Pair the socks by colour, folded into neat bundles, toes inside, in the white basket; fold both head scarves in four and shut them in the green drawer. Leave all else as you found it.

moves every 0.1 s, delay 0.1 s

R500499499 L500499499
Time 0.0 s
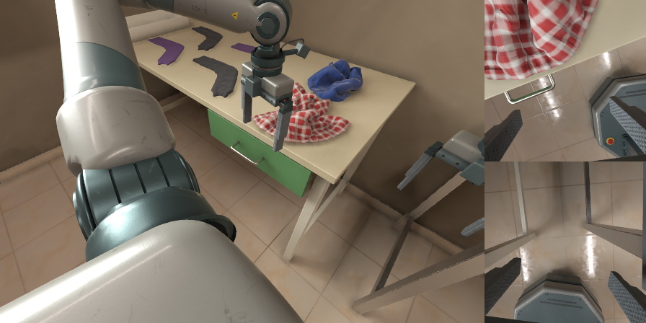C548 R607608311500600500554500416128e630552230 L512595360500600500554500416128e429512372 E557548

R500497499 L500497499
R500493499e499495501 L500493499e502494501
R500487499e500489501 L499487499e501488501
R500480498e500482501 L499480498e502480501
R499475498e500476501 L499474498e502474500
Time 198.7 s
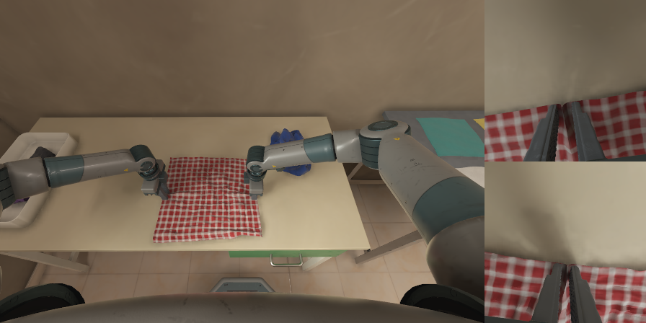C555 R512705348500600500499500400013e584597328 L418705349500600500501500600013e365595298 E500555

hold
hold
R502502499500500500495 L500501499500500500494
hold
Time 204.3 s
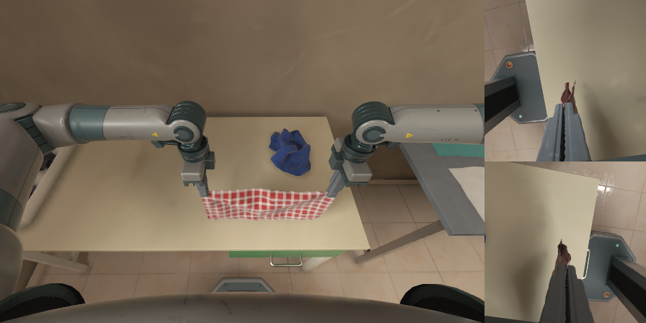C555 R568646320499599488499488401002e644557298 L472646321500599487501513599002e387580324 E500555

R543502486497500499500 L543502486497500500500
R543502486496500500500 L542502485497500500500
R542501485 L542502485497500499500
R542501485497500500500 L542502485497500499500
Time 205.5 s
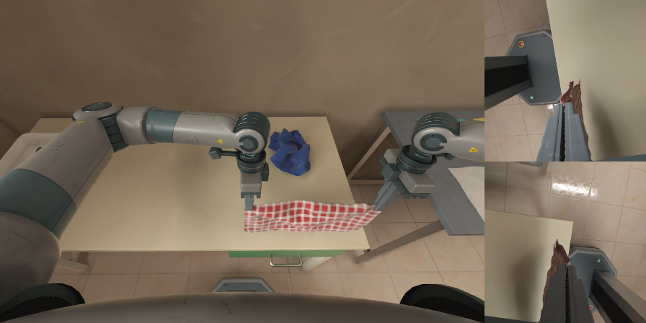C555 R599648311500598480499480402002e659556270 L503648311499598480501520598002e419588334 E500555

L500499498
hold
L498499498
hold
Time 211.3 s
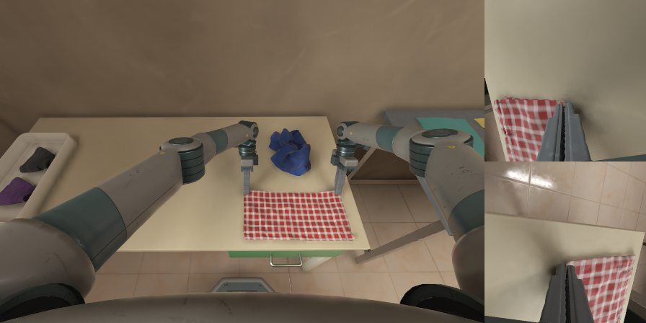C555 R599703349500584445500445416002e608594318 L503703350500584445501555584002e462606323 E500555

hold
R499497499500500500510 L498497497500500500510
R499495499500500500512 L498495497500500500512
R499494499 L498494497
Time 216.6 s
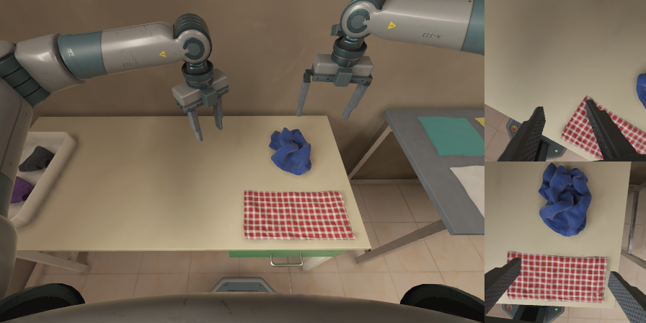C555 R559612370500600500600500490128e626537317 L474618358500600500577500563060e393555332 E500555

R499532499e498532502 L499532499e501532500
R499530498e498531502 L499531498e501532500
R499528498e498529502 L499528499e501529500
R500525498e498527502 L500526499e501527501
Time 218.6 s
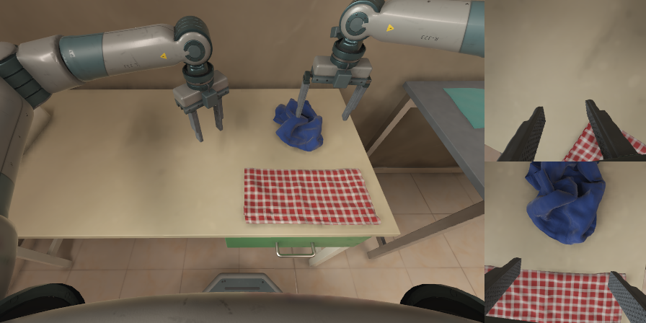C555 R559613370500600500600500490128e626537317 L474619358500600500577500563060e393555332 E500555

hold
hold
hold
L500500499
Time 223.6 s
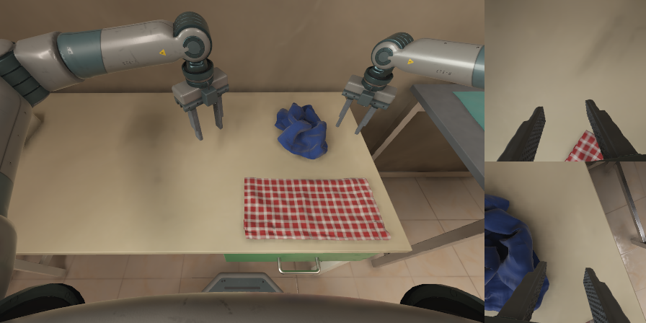C555 R591636379500600500583500445055e636549309 L474618358500600500577500563060e393554332 E500555

R493508501501522500500
R493508500500523500495
R493507500500523500500
R494508501500522500500
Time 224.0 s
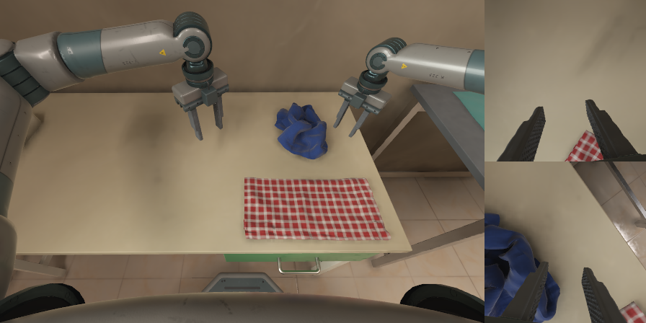C555 R589639379500600500567500426050e635551310 L474618358500600500577500563060e393554332 E500555

R494508501500522500500e493503507
R494508501500522500495e492502508
R493508500500522500500
R493508500501522499500
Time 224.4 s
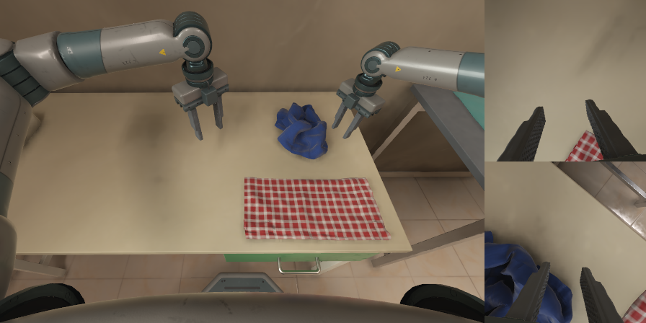C555 R587641380500600500549500413045e634551311 L474617358500600500577500563060e393554332 E500555

R493508500501522500500
R493508500501522500495
R494508500500523500500
R494508501500521500500
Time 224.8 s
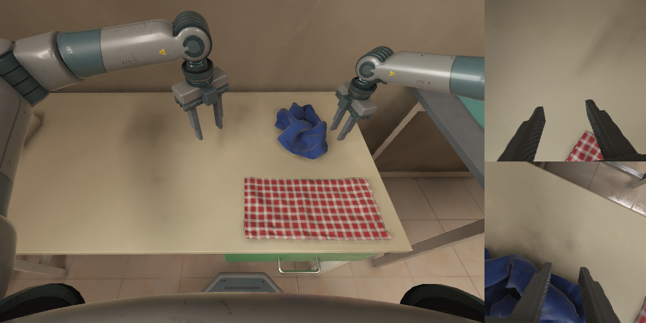C555 R585645380500600500523500403040e632552312 L474617358500600500577500563060e393554332 E500555

R494511501500516500500
R493514500
R493516500500505500500
R492516500
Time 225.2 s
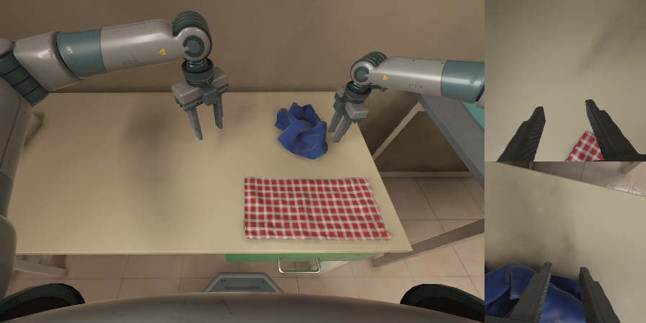C555 R583649380500600500507500400040e631555314 L474617358500600500577500563060e393554332 E500555

R491512500
R489507499
R487503499
R487500499
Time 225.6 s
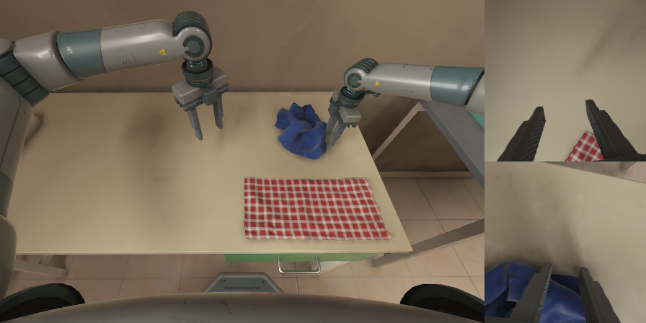C555 R580653381500600500505500400040e629557315 L474617358500600500577500563060e393554332 E500555

R490499499
hold
hold
hold
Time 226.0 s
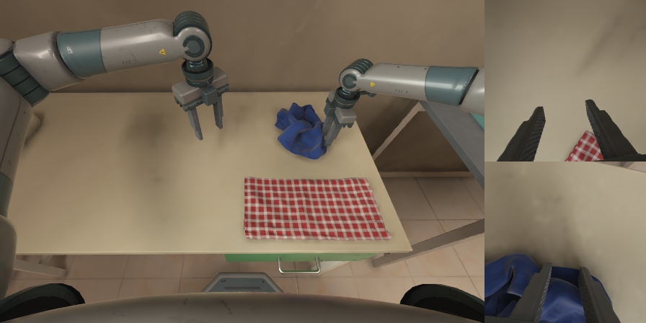C555 R578653381500600500505500400040e627558317 L474617358500600500577500563060e394554332 E500555

hold
R499500499
hold
R500501499
R500502499
R500502499
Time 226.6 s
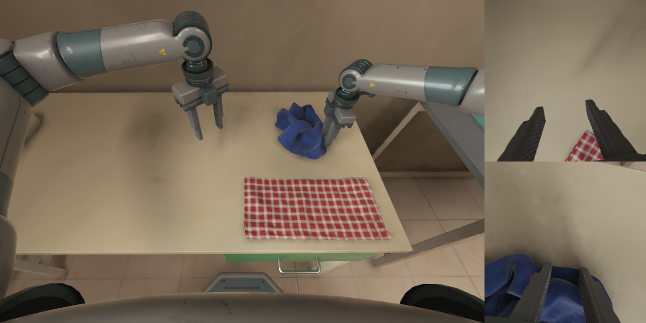C555 R577653381500600500505500400040e627558317 L474617358500600500577500563060e393554332 E500555

R499502499
hold
R499500499
R500500498500500500493
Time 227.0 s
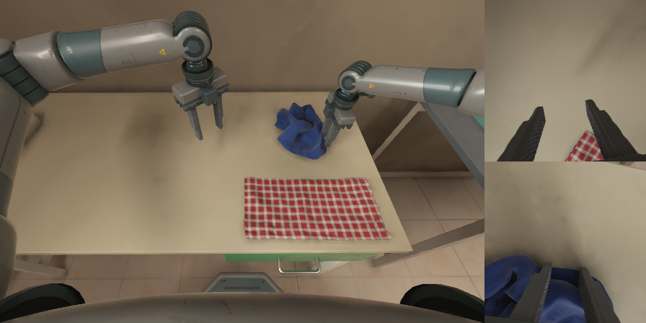C555 R577654381500600500505500400040e627558317 L474617358500600500577500563060e393554332 E500555

R500499497
R500499496500500500494
R500499495
R500499495500500500493
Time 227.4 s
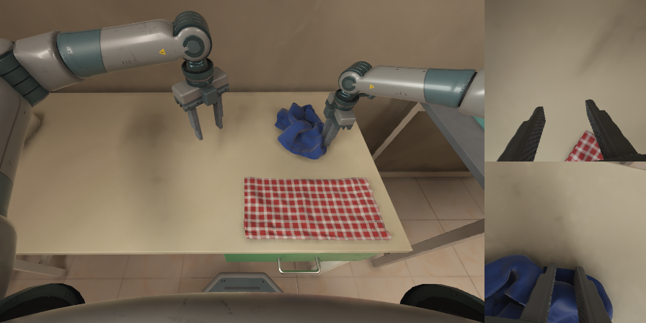C555 R577654380500600500505500400027e627558317 L474617358500600500577500563060e393554332 E500555

R500499495
R499499495500500500493
R499499495
R499499494500500500496
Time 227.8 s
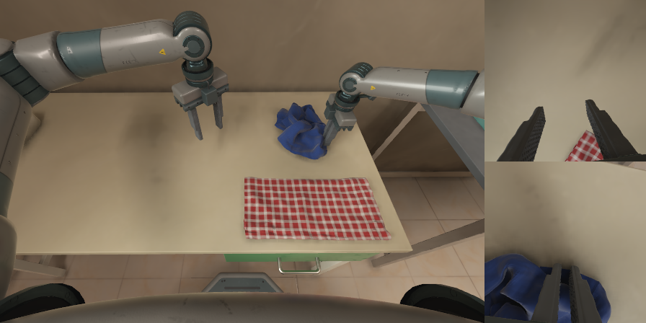C555 R578655379500600500505500400013e628558316 L474617358500600500577500563060e393554332 E500555

hold
R500498495500500500492
R500498495
R500499495
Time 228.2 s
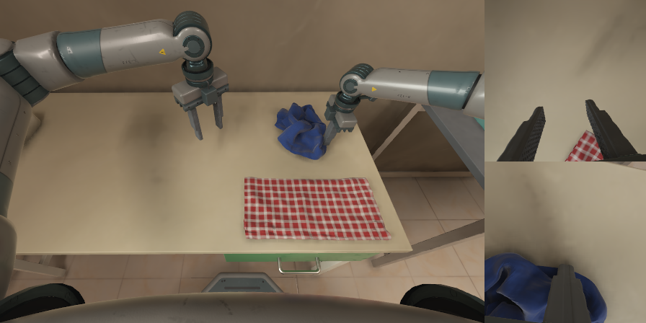C555 R578655378500600500505500400000e629558315 L474617358500600500577500563060e393554332 E500555

R499501496
R499502498
R499502499
R499502499
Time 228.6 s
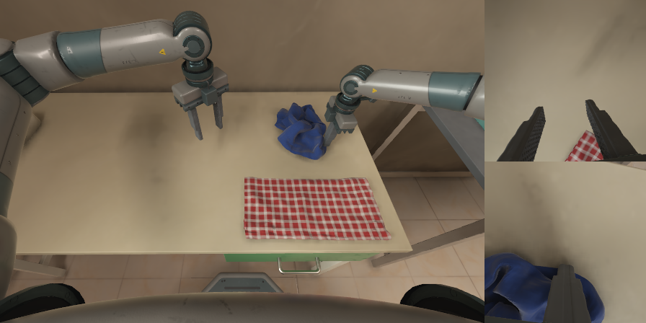C555 R578655377500600500505500400000e629558315 L474617358500600500577500563060e393554332 E500555

hold
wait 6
R502501499
R506501498
R509501498
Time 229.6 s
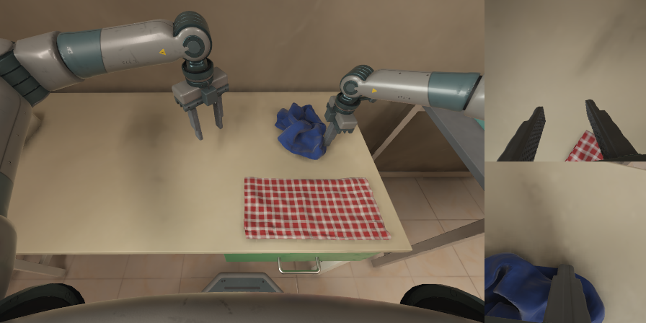C555 R578655377500600500505500400000e629559315 L474617358500600500577500563060e394554332 E500555

R512501497
R513501497
R514501497
R514501497
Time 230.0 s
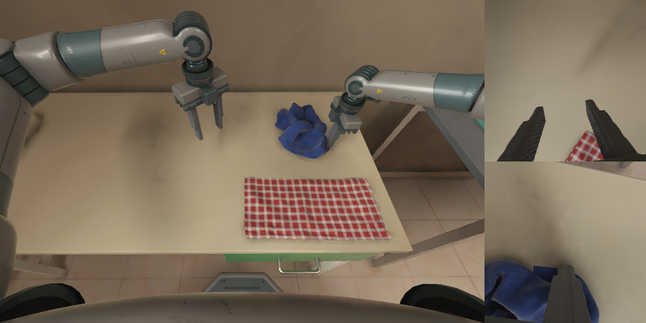C555 R581655377499600500505500400000e631559313 L474617358500600500577500563060e394554332 E500555

R513502498
R513502498
R514502497
R514501497
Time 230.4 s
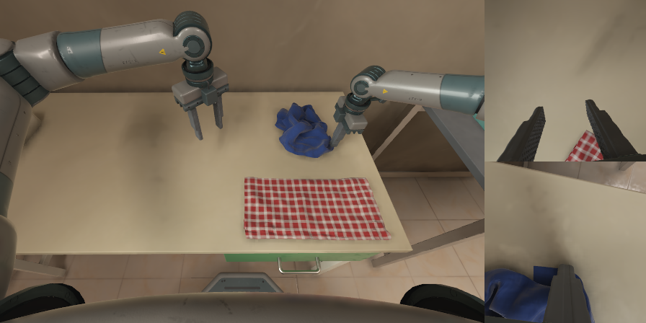C555 R585655376499600500505500400000e633559312 L474617358500600500577500563060e394554332 E500555

R514502497
R512502498
hold
hold
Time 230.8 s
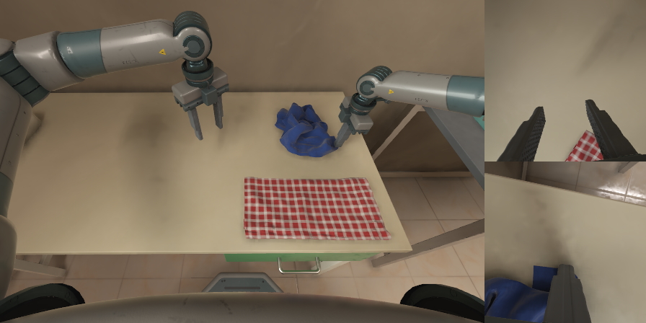C555 R589655376499600500505500400000e635559310 L474617358500600500577500563060e394554332 E500555

hold
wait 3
R500495499
R501491498500501498513
R500490500
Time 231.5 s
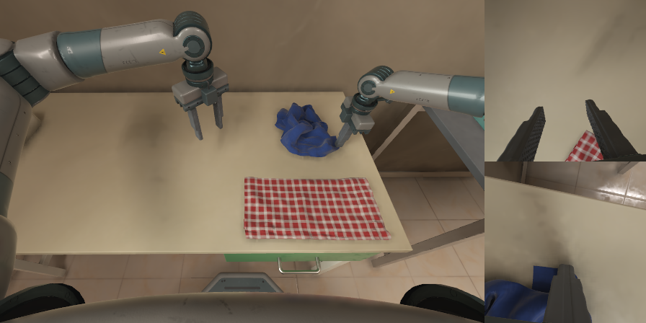C555 R590655376500600500505500400000e635558309 L474617358500600500577500563060e393554332 E500555

R498491501500500499514
R497494502
R497496503500499500513
R497497504
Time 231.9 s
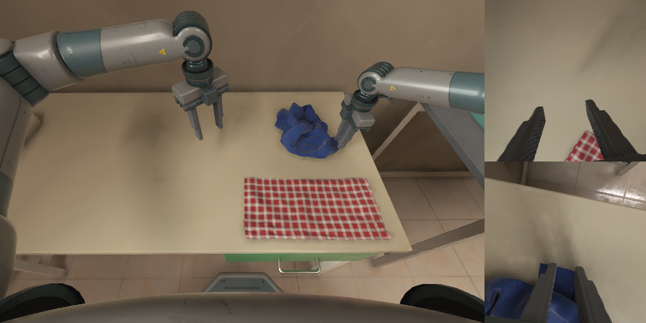C555 R590652377501600500505500400039e635557310 L474617358500600500577500563060e393554332 E500555

R497498504500499500500
R495499504
R494501503
R493503502
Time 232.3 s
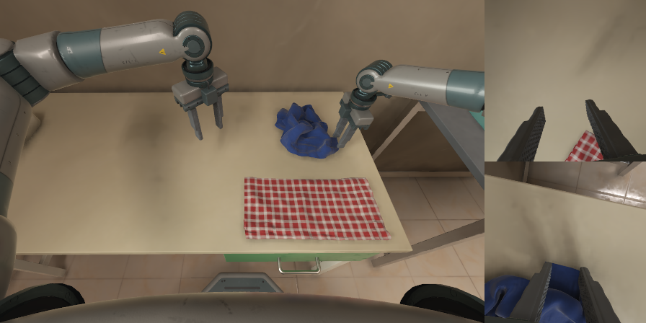C555 R589652378500600500506500400040e634557311 L474617358500600500577500563060e393554332 E500555

R494504502
R495503501
hold
hold
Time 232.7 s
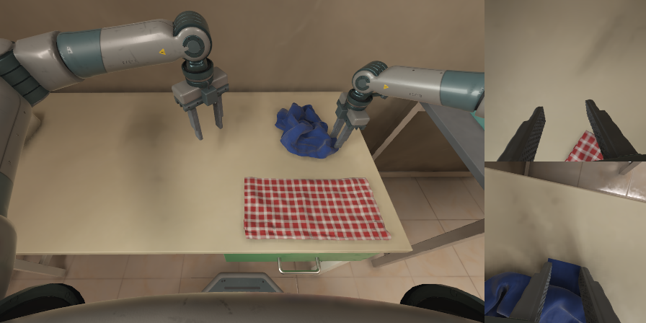C555 R587654379500600500506500400040e632558312 L474617358500600500577500563060e393554332 E500555

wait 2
R500500499
R500502499
R500503499
R499503499
R499503499
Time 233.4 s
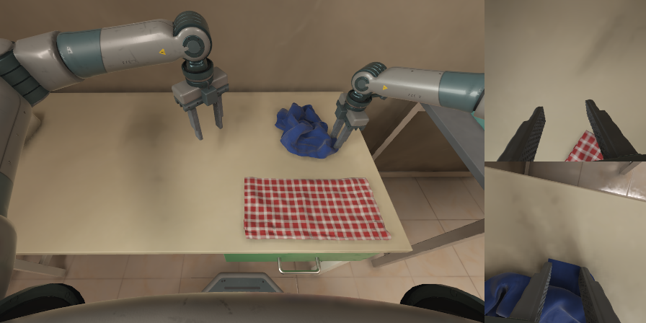C555 R587654379500600500506500400040e632559312 L474617358500600500577500563060e393554332 E500555

R499503499
R499503499
R499503499500500500493
hold
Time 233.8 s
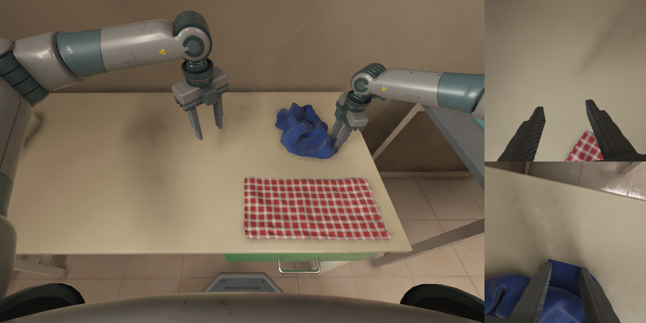C555 R587655379501600500506500400040e632559313 L474617358500600500577500563060e394554332 E500555

hold
hold
R500502498500500500494
hold
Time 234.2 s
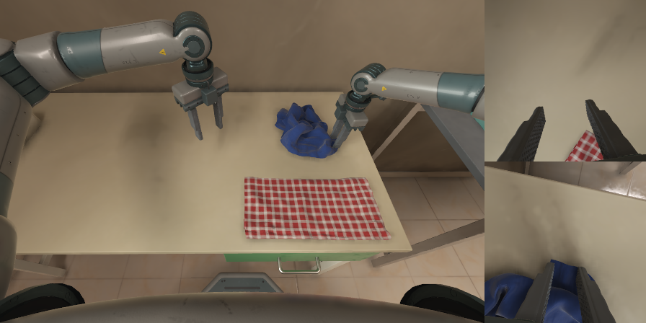C555 R587655379500600500506500400033e632559313 L474617358500600500577500563060e394554333 E500555

R500502498500500500495
hold
R499502498500500499493
hold
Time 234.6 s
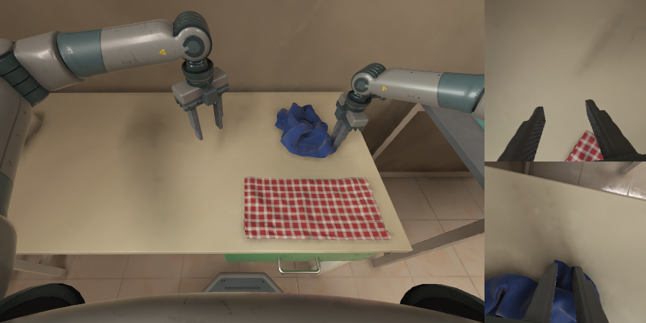C555 R587655379500600500506500400022e632559313 L474617358500600500577500563060e394554332 E500555

R499502499500500500495
hold
R500503499500500500496
hold
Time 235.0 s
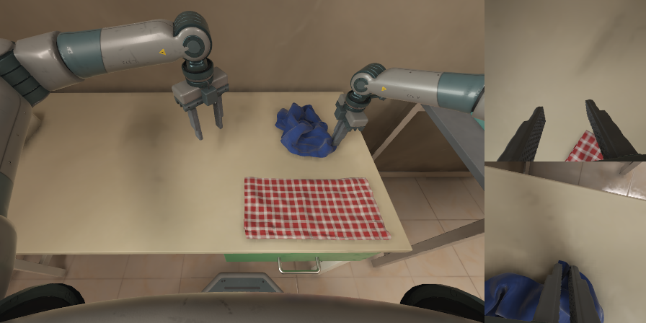C555 R587655379501600500506500400011e632559313 L474617358500600500577500563060e394554332 E500555

R500502498
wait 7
R500503498
hold
hold
R500502498
hold
hold
hold
hold
R500503498
hold
R500502498
hold
hold
hold
R500503498
hold
R500502498
hold
hold
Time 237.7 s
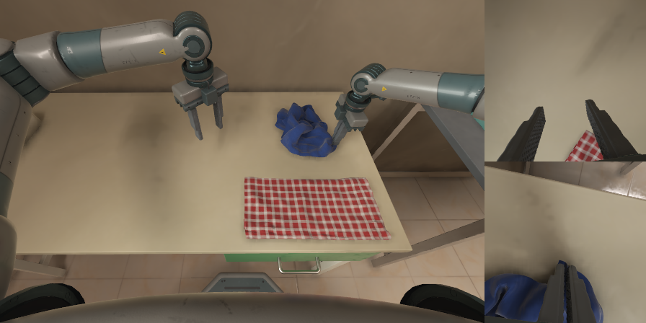C555 R587655379501600500506500400005e632559313 L474617358500600500577500563060e394554332 E500555

hold
R500503498
hold
R500502498
hold
hold
R500503498
hold
R500502498
hold
hold
hold
R500503498
hold
R500502498
hold
hold
hold
R500503498
hold
R500502498
hold
hold
hold
R500503498
hold
R500502498
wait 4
R501497498 L498499499
R502490498500499500500 L496499498
R502484499500499500495 L494499498
R501479499 L492499497
R498472500 L487499495500499500500
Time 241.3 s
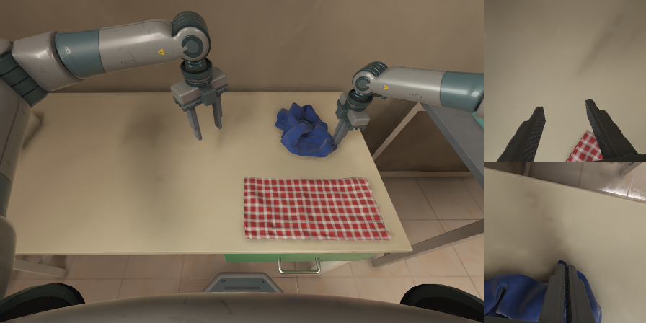C555 R587653379500600500506500400002e632558312 L473617358500600500577500563060e393554332 E500555

R493464502 L481500494500498500500
R489458504 L477500493
R487456504 L475500493500498500497
R487456504 L475499492500498500500
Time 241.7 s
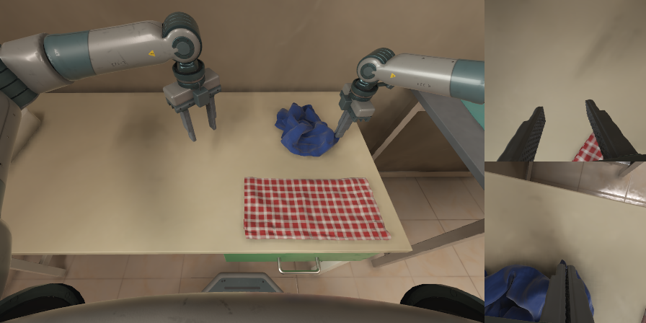C555 R586643380500600500507500400002e633554312 L468617357500600500576500565060e388554330 E500555

R486456504 L475499492500498500500
R481458502 L476499492500498500500
R474460500e487481511 L475499492500498500500
R469463498500501500500e484479513 L475499492500498500500
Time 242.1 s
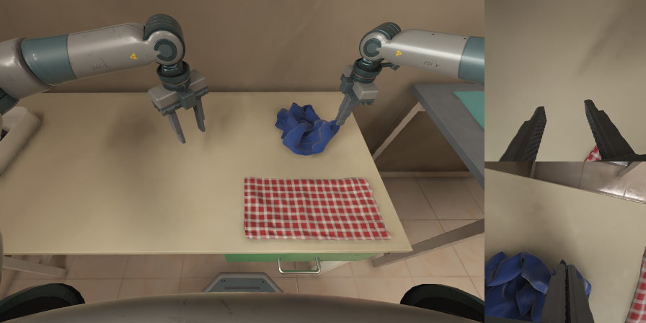C555 R582631381501600500507500400002e632548313 L462617355500600500575500566057e381554325 E500555

R466463498e483479513 L475499492500498500497
R467463498e481481514 L475500493500497500500
R466463497499501500500 L475500493
R466463498 L475500493500498500500
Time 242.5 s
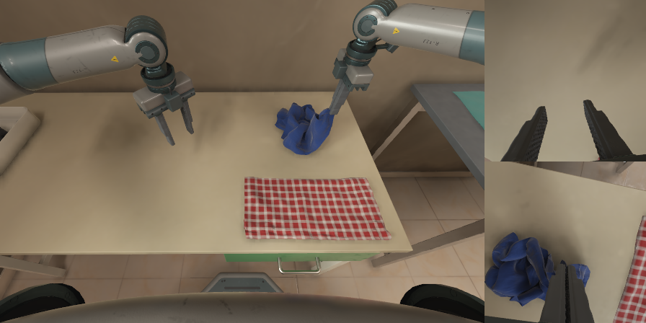C555 R572617381501600500506500400002e627541317 L453617352500600500573500568054e374554321 E500555

R466463497500501500500 L475499493500498500497
R466463498 L475499492500498500500
R466463497500501501500 L476499492500498500500
R466463497 L476499492500498500500
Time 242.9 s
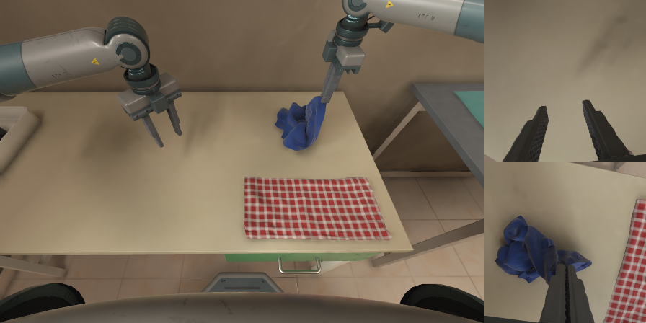C555 R562607381501600500505500400002e621534321 L446617351500600500572500570051e367554315 E500555

R466464497 L476499493500498500500
R465468494500501500500 L475499492500498500500e484496483
R463473490 L474499491500498500497
R461475487500501500500 L474499491500498500500
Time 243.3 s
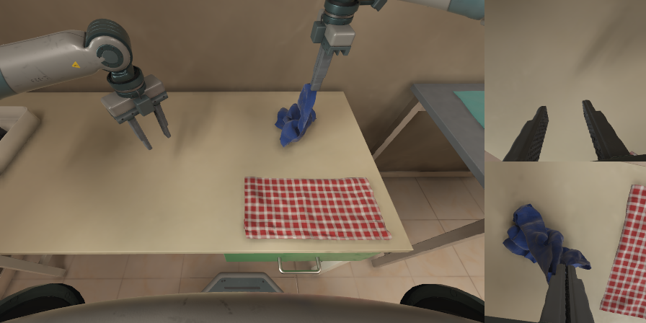C555 R550594380500600500504500400002e614529324 L437617348500600500570500571051e361554309 E500555

R461476486500501500500 L474499491500498500500
R461477486 L474499491500498501500
R461477486500501500500 L474499490500498501500
R461477486 L474499490
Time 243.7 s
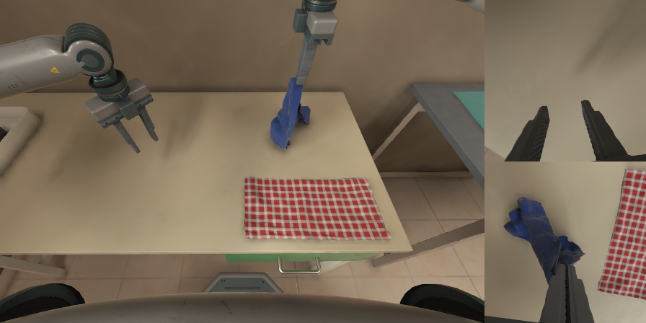C555 R537587376501600500502500400002e607524327 L429617346500600500568500573048e355554302 E500555

R461477485500501501500 L474499490500498500497
R461478485500501501500 L474499491
R461478485e470483506 L474499491500498500500
R461477485500501500500 L475499491
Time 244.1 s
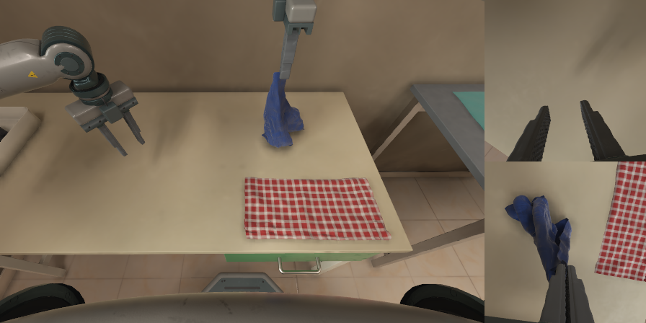C555 R526581373500600500502500400002e598519330 L421617343500600500567500574045e350554295 E500555

R461477486 L475499490500498500500
R461477486500501500500 L475499490
R463479487 L476499491500498500500
R474484489 L483499493
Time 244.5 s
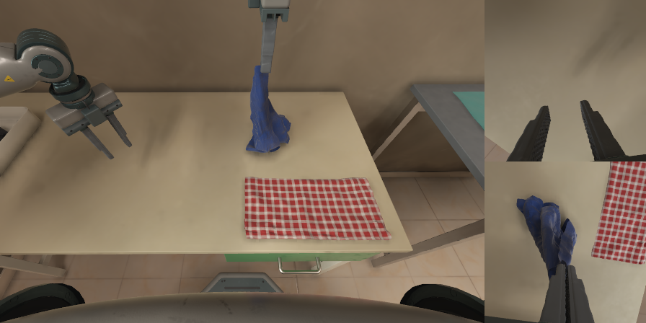C555 R513573368501600500501500400002e588513332 L413617341500600500566500575045e345553287 E500555

hold
R497496497
hold
hold
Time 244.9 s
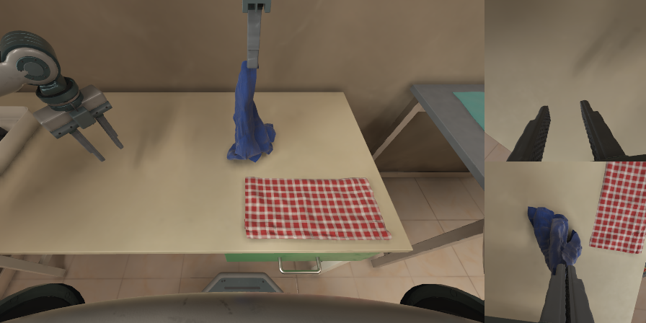C555 R505569366501600500500500400002e583511332 L407617339501600500565499576045e343553283 E500555

hold
hold
hold
R502500498 L502499500
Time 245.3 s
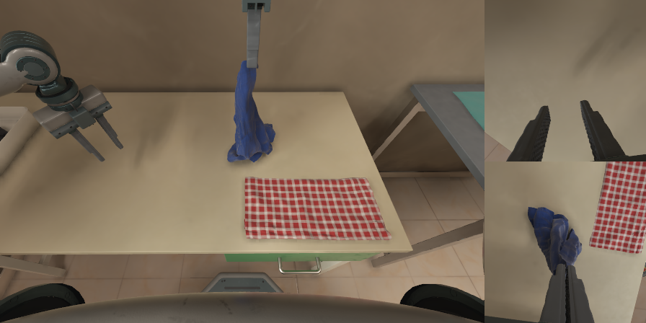C555 R505569366500600500500500400002e582511332 L407617339500600500565500576045e343553283 E500555

R503500498 L503499501
hold
hold
hold
